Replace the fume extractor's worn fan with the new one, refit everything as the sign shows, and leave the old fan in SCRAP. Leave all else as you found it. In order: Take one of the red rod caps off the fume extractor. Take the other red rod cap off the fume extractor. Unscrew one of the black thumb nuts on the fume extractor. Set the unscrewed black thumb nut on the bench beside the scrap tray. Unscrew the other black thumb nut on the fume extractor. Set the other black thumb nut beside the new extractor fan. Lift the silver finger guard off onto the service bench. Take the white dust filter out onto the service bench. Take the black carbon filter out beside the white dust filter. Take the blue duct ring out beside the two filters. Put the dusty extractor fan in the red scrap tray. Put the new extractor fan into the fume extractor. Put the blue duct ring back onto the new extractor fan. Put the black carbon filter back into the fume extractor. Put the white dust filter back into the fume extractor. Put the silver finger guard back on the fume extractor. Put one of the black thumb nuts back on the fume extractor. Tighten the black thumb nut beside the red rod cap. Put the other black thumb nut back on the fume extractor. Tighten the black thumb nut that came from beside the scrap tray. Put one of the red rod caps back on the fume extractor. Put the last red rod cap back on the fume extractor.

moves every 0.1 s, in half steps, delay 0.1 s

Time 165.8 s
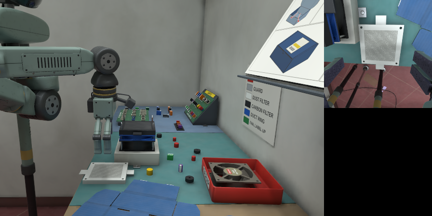C512 R461570427499599511506511401120e381515379

R501530502
hold
hold
hold
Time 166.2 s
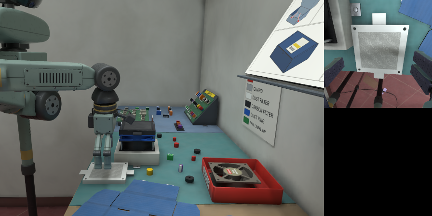C512 R461579427499599511506511401120e382518378

hold
R500514497
R500528497
R502540499
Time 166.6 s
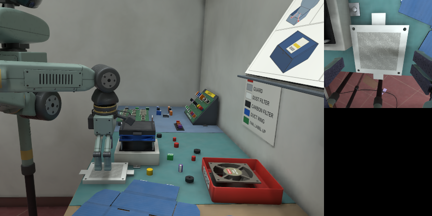C512 R461580427499599511506511401120e382518378

R500542500
R500540500
R500532500
R500518503
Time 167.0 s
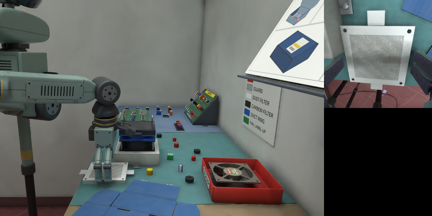C512 R461589427499599511506511401120e383522377

R500506507
R500500510
R499500513
R500502510494498499500
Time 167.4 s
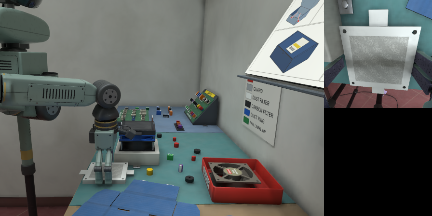C512 R461590428499599510506510401120e384522377

R500504510492498499500
R500506510487498499500
R500506510487500499500
R500504510492498499500
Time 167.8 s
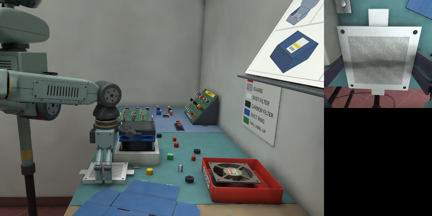C512 R461591428500600502506502400120e386519377

R499502508499498498490
R501500504
R500500500
R502500499
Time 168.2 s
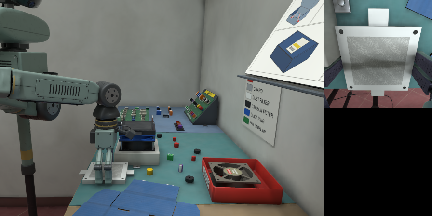C512 R461592428500600500506500400120e387518378

R500500500500500500500
hold
hold
R500482500
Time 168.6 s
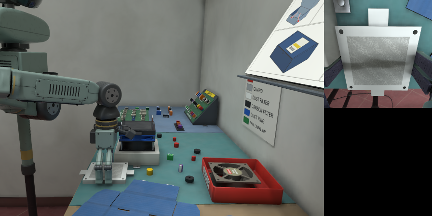C512 R461592428500600500506500400119e387518378

R500460500
R500430500e492496503
R500408500e496502501
R500396500e499488506
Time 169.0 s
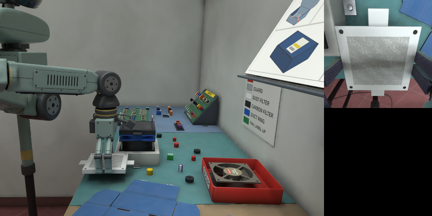C512 R461581428501600500506500400119e386516378

R500392500
R501392502501496502500
R506400508500488503500e522476507
R516426526500468503500e552494497
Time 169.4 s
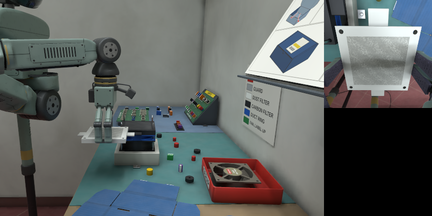C512 R461559428501600500508500400119e385512380

R526454543500446500500
R530478552500432500500
R531490554500430500500
R532494556500430500500
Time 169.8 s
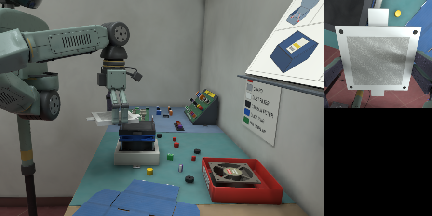C512 R466550437500600500546500411119e398512380

R532496556500430500500
R529494555500430500500
R529494555500430500500
R530494552502432499500e574508521
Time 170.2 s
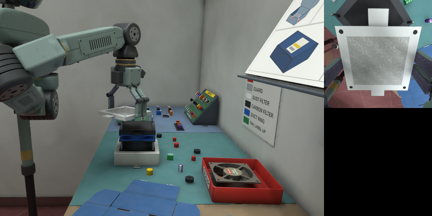C512 R473549449500600500584500446119e417514381

R531496554502432499500e557486528
R531500554500430500500e555486529
R526508550500436500500
R519524533502458499500
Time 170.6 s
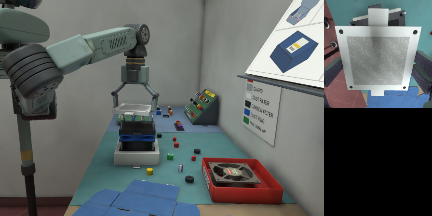C512 R479548460499600500600500494119e431513387

R508534514502482499500
R501524502
hold
hold
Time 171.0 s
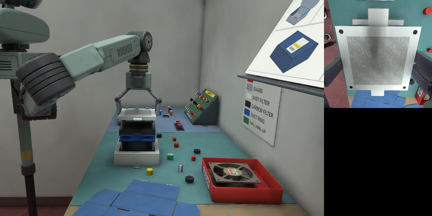C512 R481553463500600500600500508119e437517388

hold
R498506501
R498512501
R500516500
R500516500
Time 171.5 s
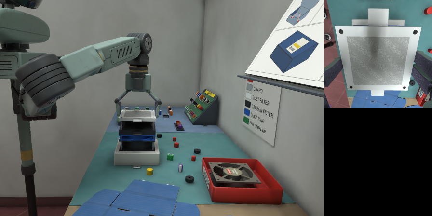C512 R481555463500600500600500507119e437518388

R500516500
R500514500
R500512500
hold
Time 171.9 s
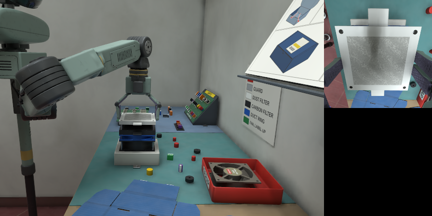C512 R481558463500600500600500507119e437519388

hold
hold
R500512500
R500520500500500500500
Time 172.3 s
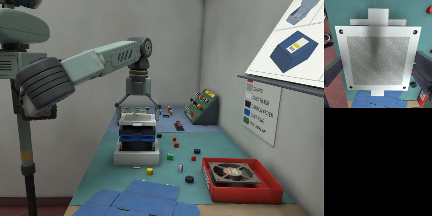C512 R481558463500600500600500507119e437519388

R500526500
R500526500
R498524501
R500522500
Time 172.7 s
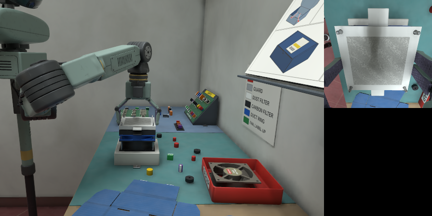C512 R481562463500600500600500507119e437521387

R500520500
hold
hold
R500510500
R500502500498500501510
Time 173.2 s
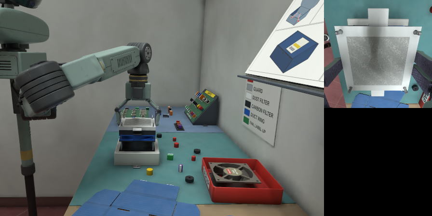C512 R481562463500600500600500507119e437522387

hold
R498500501
R499496513
R498494528
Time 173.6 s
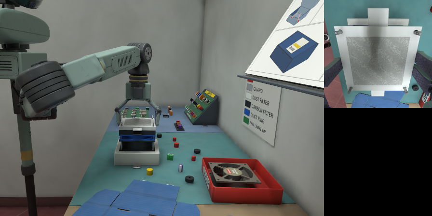C512 R481562463500600499600500507120e438521387

R495490545
R495486555
R495476555
R496466550
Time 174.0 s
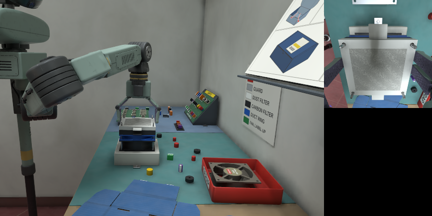C512 R481561470500600499600500507120e442518391

R499466533
R498470518
R499480508
hold
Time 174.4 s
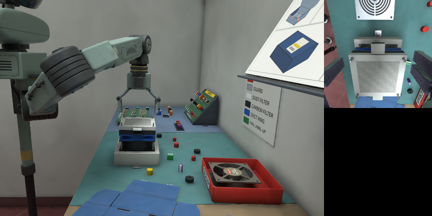C512 R480554478500600499600500507120e446513397

hold
hold
R499486508
R497474524502500499460
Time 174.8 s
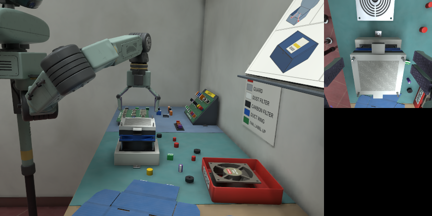C512 R480553478500600499600500507120e446512397

R492486557502500499460
R487512588500500500460
R486546594498500501460e564500562
R487572585500500500460e569530556
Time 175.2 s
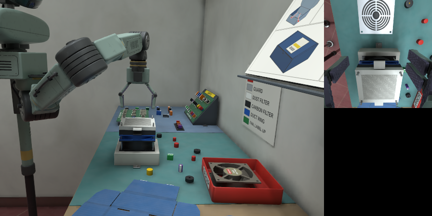C512 R478552492500600499600500507102e452508404

R489586574502500499460e562538549
R492584567502500499460
R491568553503500500463
R494548536
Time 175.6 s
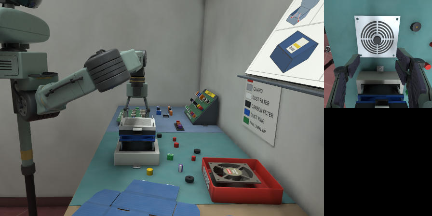C512 R476569507500600499600500507065e465513416

R497524517
hold
hold
R500500500
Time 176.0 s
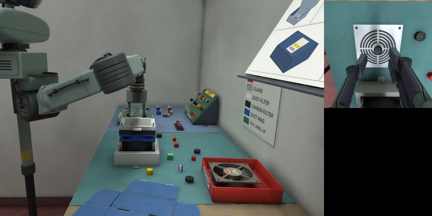C512 R475574510500600500600500507042e468515420

R500504500
R498516501
R498530501
R500544503
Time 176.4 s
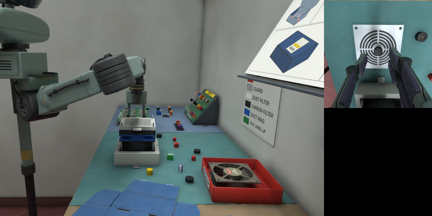C512 R475576510500600500600500507042e469516420

R501550502
R500544500
R499530498
R500514500
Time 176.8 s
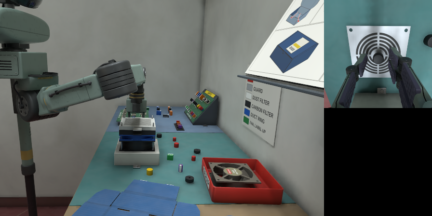C512 R475585511500600500600500507042e470520420

hold
hold
R502500499500500500468
hold
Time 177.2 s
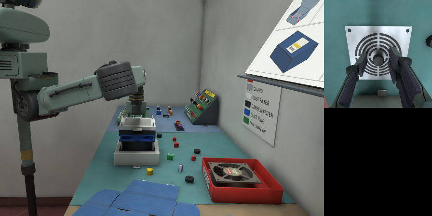C512 R475586511500600500600500507042e471520420

hold
hold
hold
hold
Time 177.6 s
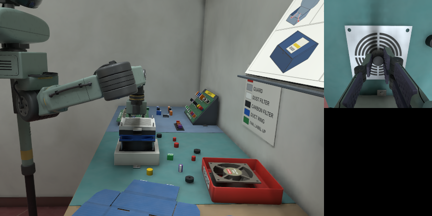C512 R475586511500600500600500507021e471520420

hold
hold
hold
hold
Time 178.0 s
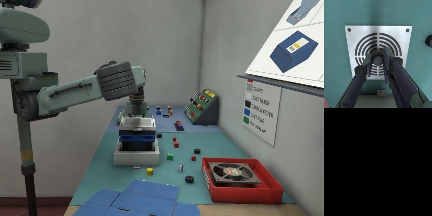C512 R475586511500600500600500507020e471520420

R500482500
R500462500
R499432498
R501410494
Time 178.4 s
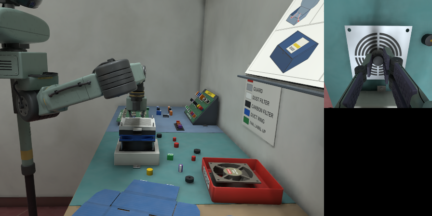C512 R475581511500600500600500507020e470519420

R502400489
R501400484
R501398477
R502402469
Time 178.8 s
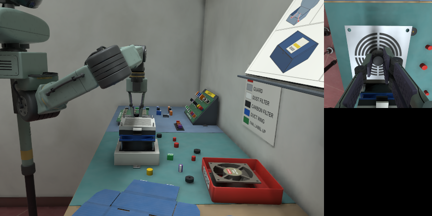C512 R475560508500600501600500507020e466511419

R507424448
R512446423
R513470405
R512484400
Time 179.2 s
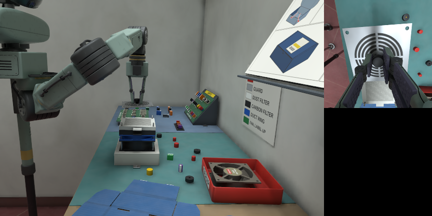C512 R477545495500600501600500507020e458507412

R513490397
R512492396e438518436
R513498397e427504442
R513506407e422494450
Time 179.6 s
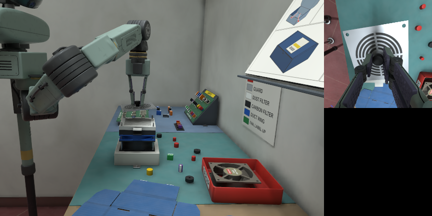C512 R480543473500600501600500507020e447513397

R508522443e442488470
R504532478e470496485
R500524497
hold
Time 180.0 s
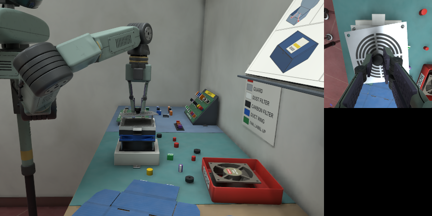C512 R481548463500600500600500507020e435512390

hold
hold
R500502500507506503500
R500504500513512505500
R502504499517516507500
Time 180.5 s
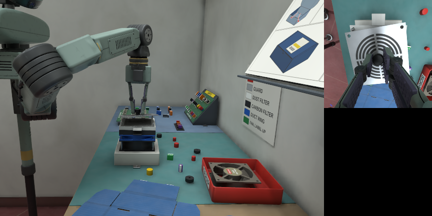C512 R481548463499600502600501505020e435513389

R503504500520516508500
R501504502519516506500
R500506503518514504500
R499512498510508503500
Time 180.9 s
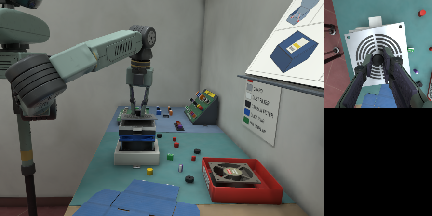C512 R481549463495599515600506495020e433519386

R499518498
R500520500
R500524500
R500526500
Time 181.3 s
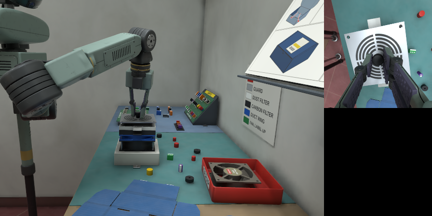C512 R481551463495598520599507492020e431521384

hold
hold
R500514500
R500502500
R500492500
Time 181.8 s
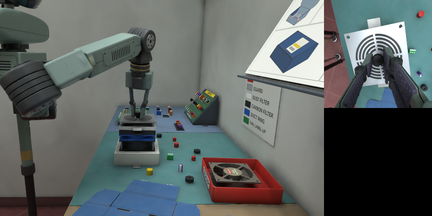C512 R481551463495598520599507492020e431522384

R500482500
R500482503
hold
R500498500
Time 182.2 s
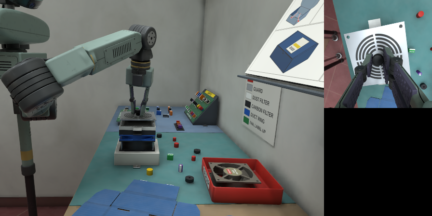C512 R481548463495598520599507492020e432520385

hold
hold
hold
R502508499502506499500
R500516497502508499500
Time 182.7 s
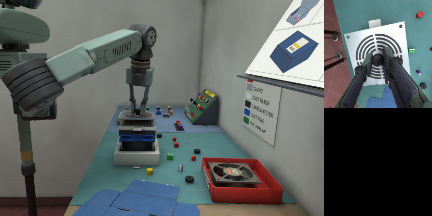C512 R481548463494598520599507492020e432520385

R499520498502506499500
R500518500
R500518500
R500516500
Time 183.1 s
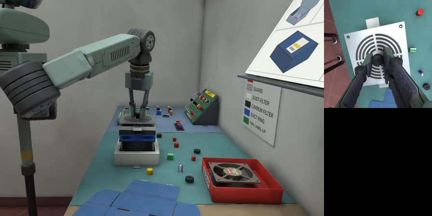C512 R481552463496598521599507488020e430522383

R500510500
R500504500
hold
hold
R500504500498500501522
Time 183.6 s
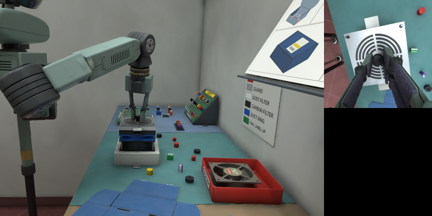C512 R481554463496598521599507488020e430523383

hold
R500504500500500500500
hold
hold
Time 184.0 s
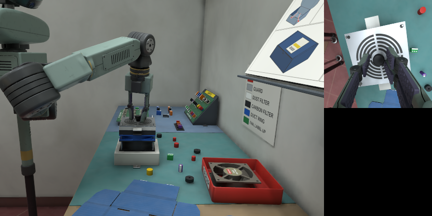C512 R481554463496598520599507488037e430523383

hold
hold
hold
R502482499490500497500
R504464499480502497500
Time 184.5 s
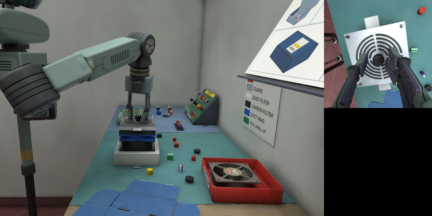C512 R481554463496598520599507488040e430523383

R517452503478506496500
R536454509480512497497
R566480517496522498500
R593506524510532500500
